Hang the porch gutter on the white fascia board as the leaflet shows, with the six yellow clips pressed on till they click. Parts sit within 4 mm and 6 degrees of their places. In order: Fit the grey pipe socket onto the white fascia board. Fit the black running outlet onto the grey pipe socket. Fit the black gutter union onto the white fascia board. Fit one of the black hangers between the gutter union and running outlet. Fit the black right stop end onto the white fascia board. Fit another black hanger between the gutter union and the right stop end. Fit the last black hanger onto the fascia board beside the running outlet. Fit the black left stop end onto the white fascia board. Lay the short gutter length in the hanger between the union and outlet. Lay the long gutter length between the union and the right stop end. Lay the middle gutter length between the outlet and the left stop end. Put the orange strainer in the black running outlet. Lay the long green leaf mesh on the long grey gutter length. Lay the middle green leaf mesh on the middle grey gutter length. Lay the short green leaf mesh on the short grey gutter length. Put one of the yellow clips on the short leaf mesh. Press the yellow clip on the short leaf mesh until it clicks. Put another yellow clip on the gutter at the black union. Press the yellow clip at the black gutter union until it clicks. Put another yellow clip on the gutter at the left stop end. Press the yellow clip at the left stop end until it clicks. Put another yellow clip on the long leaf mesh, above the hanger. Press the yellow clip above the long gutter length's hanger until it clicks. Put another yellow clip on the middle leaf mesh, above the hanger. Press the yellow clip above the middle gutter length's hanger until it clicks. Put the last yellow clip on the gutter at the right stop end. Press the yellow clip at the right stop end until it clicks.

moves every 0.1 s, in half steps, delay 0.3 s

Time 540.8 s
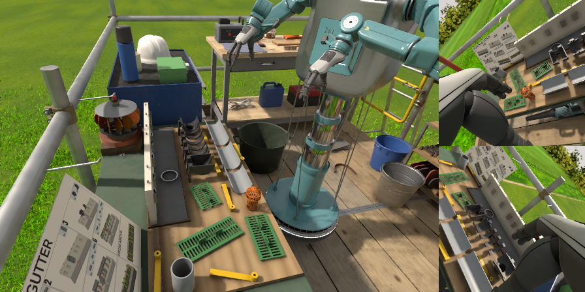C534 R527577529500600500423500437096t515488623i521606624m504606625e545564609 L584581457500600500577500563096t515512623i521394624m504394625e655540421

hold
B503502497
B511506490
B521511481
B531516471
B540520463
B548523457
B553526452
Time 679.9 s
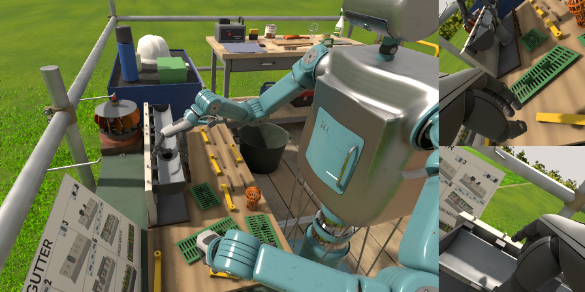C534 R464627421486594469404479479074t515490624i520602625m505556609e542617487 L503648341500600502557501418016t515469624i524437625m506438625e582602301

hold
hold
Rm500501500
R500488500500494500500t500506501i501494500m500494500
R500466500502484499500t500512501i501489500m500488500
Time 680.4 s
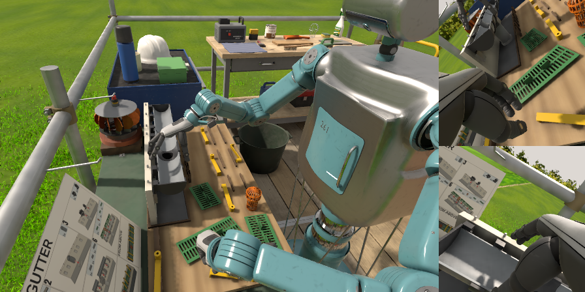C534 R465627421486594469404479479096t515487623i523604625m507605625e542617487 L503648341500600502557501418016t515469624i524437625m506438625e582602301

R503442496505474497500t500514501i500488500m500488500
R507430492507468497500t500512500i500494500m500488500
R516426488508464498500t500507500i500494500m500495500
R529430482508462498500t500503500m500496500
R546446476508462498500t500502500i500497500m500498500
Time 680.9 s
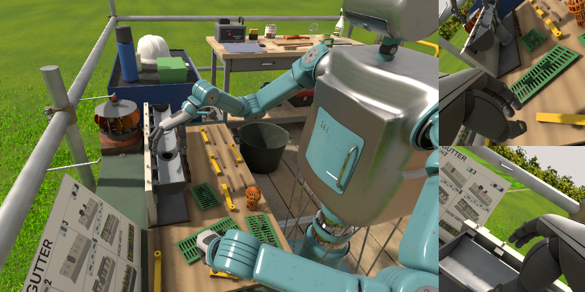C534 R465619420491595470408481466078t515501624i524593625m507594625e538613489 L503648341500600502557501418016t515469624i524437625m506438625e582602301

R560466473506464499500t500509500i500495500m500494500
R569486474506464499500t500501500i500499500m500499500
R576502477506464499500t500498500i500501500
R577514481507464501500
R576520484507462501500
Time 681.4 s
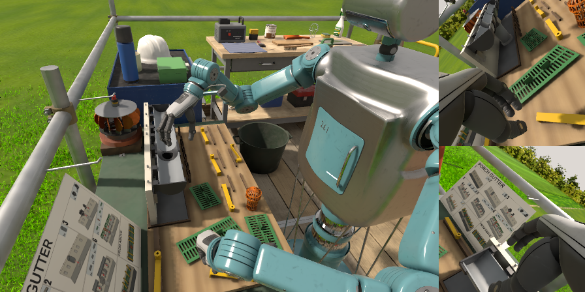C534 R477605415501597476424485436061t515510624i524586625m507586625e530604489 L503648341500600502557501418016t515469624i524437625m506438625e582602301

R575524486507462501500
R574528489507464501500
R574530492507464501500
R574530492508464503500
R572532492506464504500
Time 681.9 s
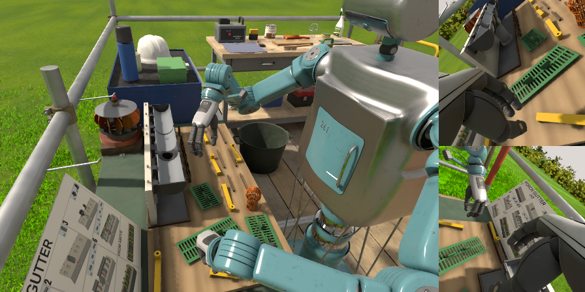C534 R497609411506599484450489414066t515506624i524588625m507588625e532606491 L503648341500600502557501418016t515469624i524437625m506438625e582602301

R573536494506462504500
R571538495506462504500
R571540495504464505500
R567544497504464505500
R564550499504464505500
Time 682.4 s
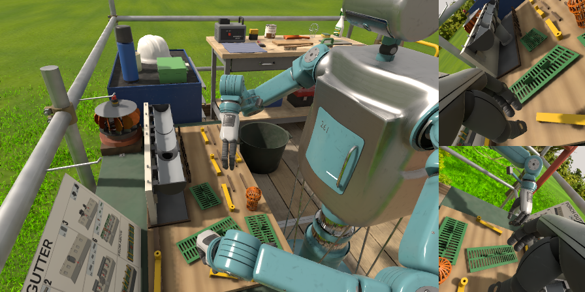C534 R517618409507600493482494402067t515506624i524588625m507588625e536609493 L503648341500600502557501418016t515469624i524437625m506438625e582602301

R555552498504466505500
R543552497504468505500
R528548498503474505500
R513540500502484504500
R504526500
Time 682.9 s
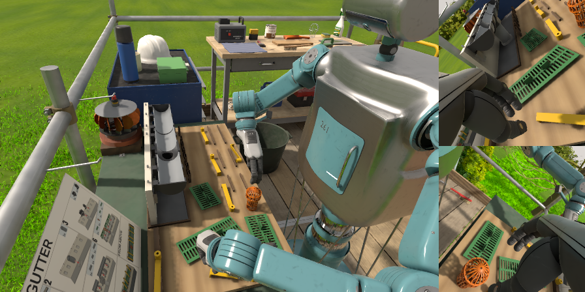C534 R533631408503600498515498401067t515506624i524588625m507588625e541613494 L503648341500600502557501418016t515469624i524437625m506438625e582602301

R502512499500498500500
hold
hold
R498512501
R499526503498500501500
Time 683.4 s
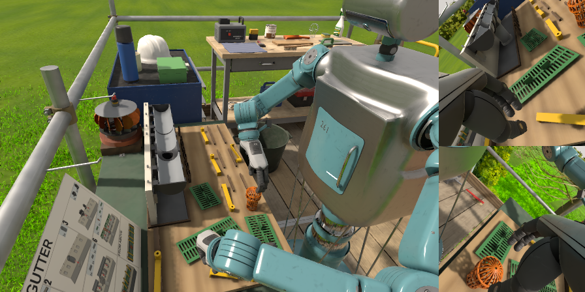C534 R536638408501600500525500403067t515506624i524588625m507588625e544615495 L503648341500600502557501418016t515469624i524437625m506438625e582602301

R501536502499500503500
R503540501499500503500
R500538500
R498532501
R500526500
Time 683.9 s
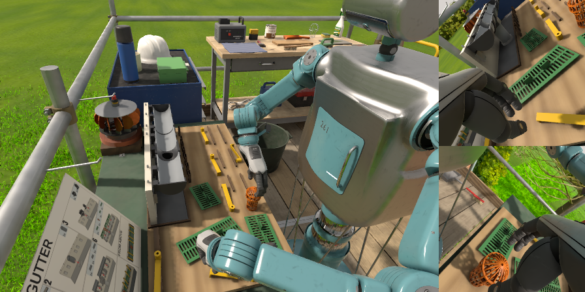C534 R536644408500600499525499403067t515506624i524588625m507588625e546616496 L503648341500600502557501418016t515469624i524437625m506438625e582602301

R500520500
R500512500
hold
hold
hold
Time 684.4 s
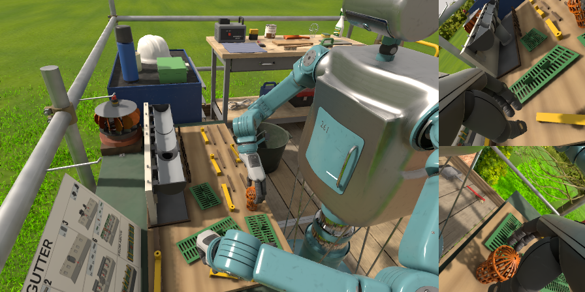C534 R536651408500600499525499403067t515506624i524588625m507588625e549618497 L503648341500600502557501418016t515469624i524437625m506438625e582602301

R502500499t500505500i500494500m500495500
R502502499
Ri500495500m500495500
Rt500504500i500495500m500495500
Rt500504500i500495500m500495500
Rt500504500i500495500m500495500
Rt500504500i500495500m500495500
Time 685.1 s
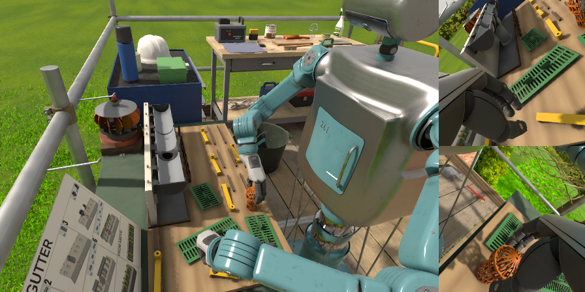C534 R536652408500600499525499403057t515510624i524582625m507583625e550618497 L503648341500600502557501418016t515469624i524437625m506438625e582602301

Rt500504500i500495500m500495500
Rt500499500i500499500m499500500
Rt500505500i500499500m500499500
Rt501510499i499498500m500497499
Rt501513498i499495499m500495498
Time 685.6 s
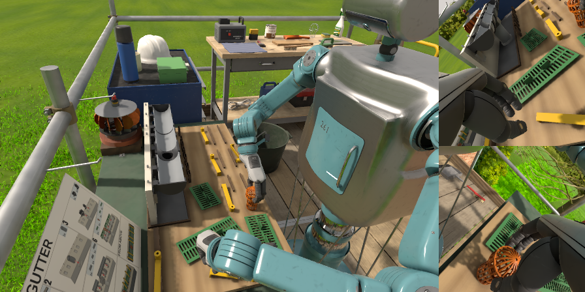C534 R536652408500600499525499403047t515514625i524575625m507576625e550618497 L503648341500600502557501418016t515469624i524437625m506438625e582602301

Rm500494498
Rt500512498i500492499m500492498
Rm500493499
hold
Ri499494499
R500488500
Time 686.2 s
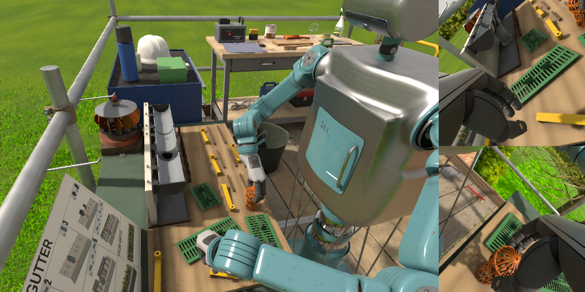C534 R536652408500600499525499403045t515516624i524575625m506576625e550618497 L503648341500600502557501418016t515469624i524437625m506438625e582602301

R500466500e493498494
R488442503500502500500
R474420510500506500500
R454412520500508500500
R438420527500508500500
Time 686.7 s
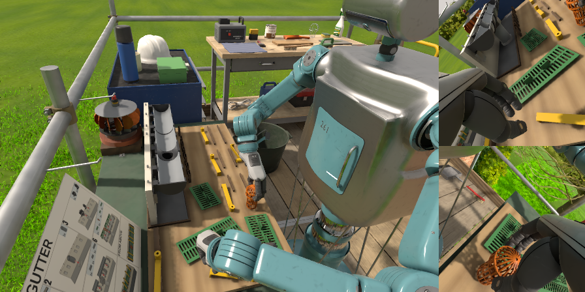C534 R536648408500600499525499403044t515516624i524575625m506576625e549618497 L503648341500600502557501418016t515469624i524437625m506438625e582602301

R426430531502508499500
R419438534502508499500
R415446536500508500500
R412452538500508500500
R410456538500508500500
